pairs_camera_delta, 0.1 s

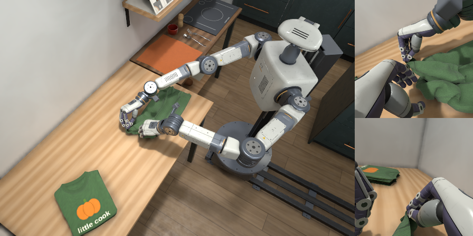R -249 41 1217, -19 95 25, -81 -1 -59, 0, tips 14 41 124, 20 47 125, 3 50 126, -13 47 121, -28 49 109. L -122 68 1189, -6 43 90, 95 29 -8, 44, tips 15 -18 124, 21 -76 125, 4 -76 125, -12 -77 121, -28 -79 109. Base. Camera 1917, 7 -56 -83

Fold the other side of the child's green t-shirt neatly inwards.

R: position x=+0 y=+0 z=+0 thumb thumb_x=+4 thumb_y=+28 thumb_z=-14 index index_x=-1 index_y=-16 index_z=-7 middle middle_x=+1 middle_y=-10 middle_z=-5 ring ring_x=+0 ring_y=+0 ring_z=+0 little little_x=+0 little_y=+0 little_z=+0 | L: position x=+0 y=+0 z=+0 rotation rx=+0.0 ry=+0.0 rz=+0.2 grip=+1 thumb thumb_x=+0 thumb_y=+0 thumb_z=+0 index index_x=+0 index_y=+0 index_z=+0 middle middle_x=+0 middle_y=+1 middle_z=+0 ring ring_x=+0 ring_y=+0 ring_z=+0 little little_x=+0 little_y=+0 little_z=+0 | base forward=+0 left=+0 turn_left=+0.0
